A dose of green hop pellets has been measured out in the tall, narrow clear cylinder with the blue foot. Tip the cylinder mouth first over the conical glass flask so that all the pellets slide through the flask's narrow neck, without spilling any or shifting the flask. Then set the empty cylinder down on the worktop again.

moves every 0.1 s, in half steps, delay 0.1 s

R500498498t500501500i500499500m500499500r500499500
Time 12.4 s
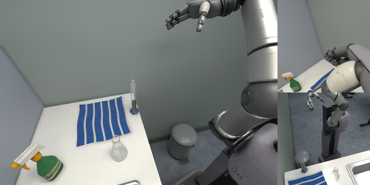C543 R530527351436545437430501572080t513490603i518589604m503590605r489590602e571551302

R498500500500502500500t500509501i500491501m500491500r500491500
R494504506500506498500t500511501i500487501m500488500r500488500e502500498
R487510517502514496500t500507501i500494501m500489500r500489500e502502494
R477514527504524494500t500505500i500495500m500495500r500495500e494504492
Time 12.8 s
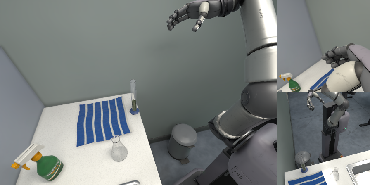C543 R529528353435545440433501574066t513499605i518578606m503579605r490579602e571551301

R469520535506532494500t500505500i500498500m500499500r500498500
R464526541506538492500t500516500i500491500m500498500r500499500
R462532542508542492500t500504500i500499500
R461536540512544494500t500497500m500499500
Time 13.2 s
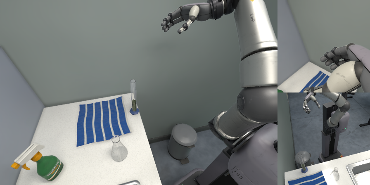C543 R523532360426550456450502586052t513510605i518572606m503576605r490576602e565554299

R465536533514544493500
R469538529516544495500t500496500
R471538525518544495500
R471540521520542497500
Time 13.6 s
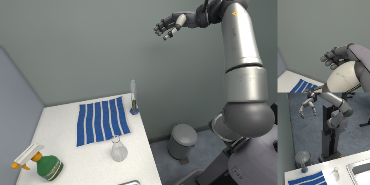C543 R517539368419556482474495597059t513503605i518575606m503576605r490576602e556561292

R473542517520542497500
R474544513522542499500
R478546511522540499500
R478548509524540499500e439594468
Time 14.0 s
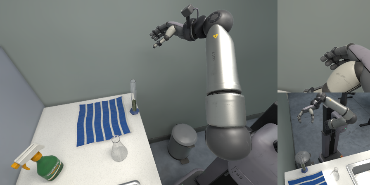C543 R512547372418557510499482598059t513503605i518575606m503576605r490576602e547573285

R480550507524538501500e435606474
R480552507526538501500
R480554503528538503500
R484558501528538503500
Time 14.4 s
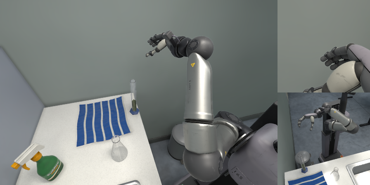C543 R508557374424553537522467592059t513503605i518575606m503576605r490576602e537592281

R486560499528536505500
R486562497530534505500
R486566497530534505500
R488570494532534505500
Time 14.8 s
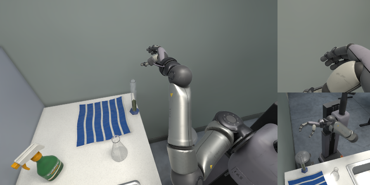C543 R505567375433542561542453578059t513503605i518575606m503576605r490576602e533616279

R488576492532532507500
R490582492532530509500
R492590490532528511500
R494598488535526513500
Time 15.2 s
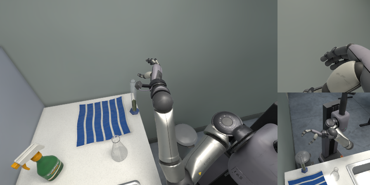C543 R503581374445525580557442558059t513503605i518575606m503576605r490576602e536644285

R496608488535524515500
R498620488535518519500
R502630490529510523500
R504634494523500527500
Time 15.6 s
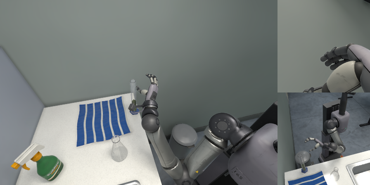C543 R503601372454502589569438538059t513503605i518575606m503576605r490576602e551671299

R508630500511488530500
R508620504501478530500
R508606510491470528500
R509588514485466527500e577524521
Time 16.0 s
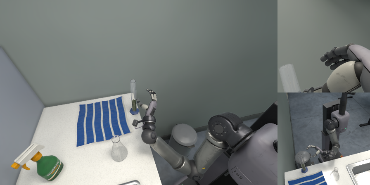C543 R503622373445490583575450544059t513503605i518575606m503576605r490576602e569681306

R507572518481466523500e567520523
R507558520477464519500e559516528
R505550520475464515500e553510520
R503542520475464515500e551510530
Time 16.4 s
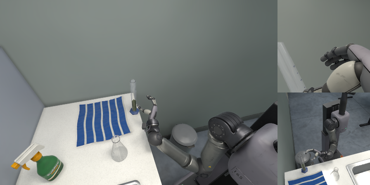C543 R504634376429492570568466565059t513503605i518575606m503576605r490576602e580684310

R501538522474466513500e545508532
R501532524472466511500e541506528
R499528526472464509500
R497526526472464509500
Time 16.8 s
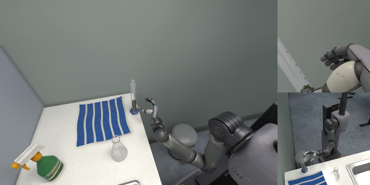C543 R503641380416497555554483582059t513503605i518575606m503576605r490576602e588685315

R495520524474468509500
R495514522478472507500
R493510516484480505500
R492506512488486502500e503500516
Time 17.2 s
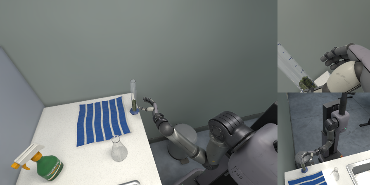C543 R502644384408499539539497592059t513503605i518575606m503576605r490576602e591686320

R494504506e496500504
R496500502496496500500e496500500
hold
R500498498
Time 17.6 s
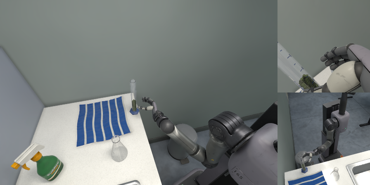C543 R501645385407500536536500593059t513503605i518575606m503576605r490576602e591686321

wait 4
R502498496
hold
hold
hold
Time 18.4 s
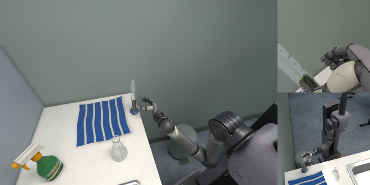C543 R501645385407500536536500593059t513503605i518575606m503576605r490576602e591686320

R492498500
R480498505t500502500i500498500m500498500r500498500
R458498512t500506500
R441498518t500502500m500497500r500497500
R427498525t500503500i500496500m500495500r500495500
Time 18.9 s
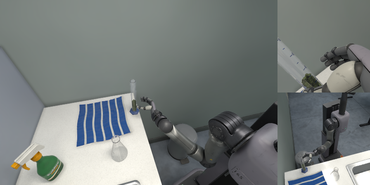C543 R497645386407500536536500593054t513507605i518573606m503574605r490575602e584686322

R425498527t500507500i500492500m500491500r500491500
R433498525t500503500i500499500m500499500r500495500
R445498520t501514498i500494499m500497499r500496500
R460498514t500503500i500495500m500495500r500495500e465494519
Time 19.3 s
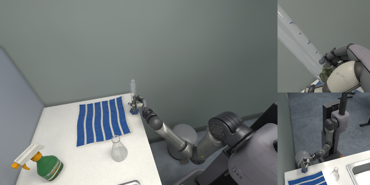C543 R484645391407500536536500593045t513511605i518569606m503569605r490567602e573685326

R472498507t500504500i500495500m500495500
R486498503t499501500i500495500m500496500r500495500
Rt500505499
Rt501517496i500490498m500495499
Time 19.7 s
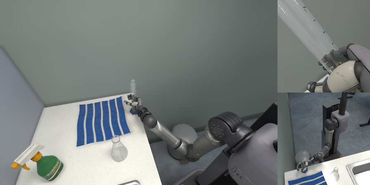C543 R479645393407500536536500593033t513517604i518562605m503563605r490562602e570684328

Rt500503500i500495500m500495500r500495500
Rt500500501i500496500r500495500
Rt499498502i500498501m500496501r500495500
Ri500496500m500496500r500495500
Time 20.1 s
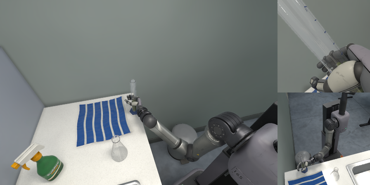C543 R479645393407500536536500593021t513523604i518556605m504559605r490557602e570684328

Rt500503500i500496500m500495500r500495500
Rt500505500i500495500m500495500r500495500
Ri500496500m500495500r500494500
Rt500504500i500495500m500495500r500494500
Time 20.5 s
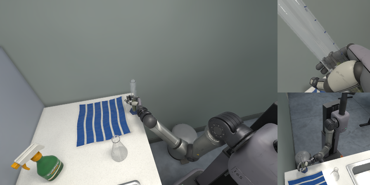C543 R479645393407500536536500593012t513527604i518550605m504553605r490551602e570684328

Rt500504500i500495500m500495500r500494500
Rt500504500i500495500m500495500r500494500
Rt500505500i500495500m500495500
Rt500499500i500499500m500495500
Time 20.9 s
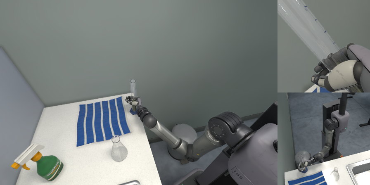C543 R479645393407500536536500593001t513532605i518545606m504546605r490543603e570684328

Rt501508497i500494498m500498499r500497499
Rt503522490i499487494m500496497
Rt505532481i498481489m500493494r500498500
Ri498481488
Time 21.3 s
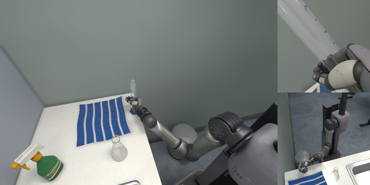C543 R479645393407500536536500593000t513538602i518542605m503542604r490540602e570684328

Rt505524485i497480488m501493496r500499500
Rt506521487m502494497
Ri498483490
hold
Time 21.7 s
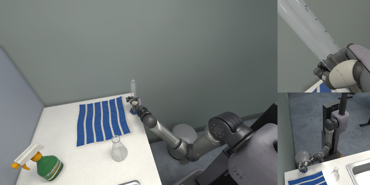C543 R479645393407500536536500593000t512542600i518540603m504542603r490539602e570684328

hold
R500488496504500500500i498482490
R500478494506500498500
R501466486516500493500t506521488
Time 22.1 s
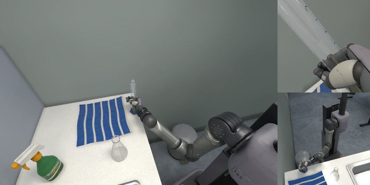C543 R479643393407500536536499593000t512542600i518540604m504543603r490539602e569684328

R503464480524502489500i498482489
R503464474533502485500t506521487m500493497
R501468470537502481500i498481489
R501472468539500480500
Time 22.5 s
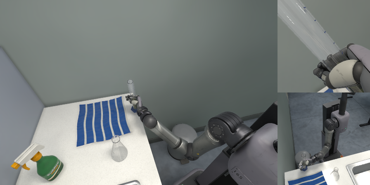C543 R479638389407501537536480591000t512542601i518539604m505543603r490539602e570684330

R501476468541500480500m499492496e523502527
R503478468541500480500r500499500e525502529
R503480468543502480500t507522487e525500529
R503480468543502480500
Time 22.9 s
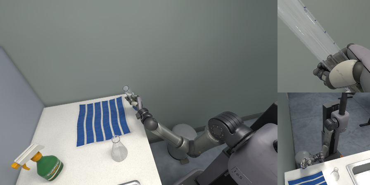C543 R480634384408503538533454582000t511542600i518539604m502541603r489539602e574685335

R501480470541502480500i498481489
R501480470541500480500
R503480470541500482500t506524485i498483491
R503482470543500482500
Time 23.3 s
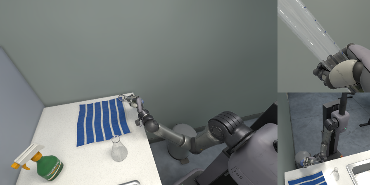C543 R480631379408504540526431567000t511542601i518539604m502541603r489539602e578684339

R503480470543500482500t507524484
R501480470541500482500i498482490
R503480470541500482500e520490541
R503482470541502482500
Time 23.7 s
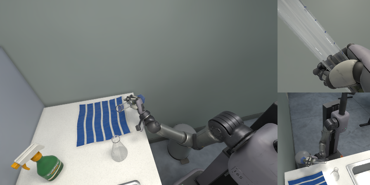C543 R480628374409503541518414547000t511543600i518540604m502541603r489539602e582683345

R503482470543502482500
R501482470543500482500
R501482470543500482500
R501482470539500484500
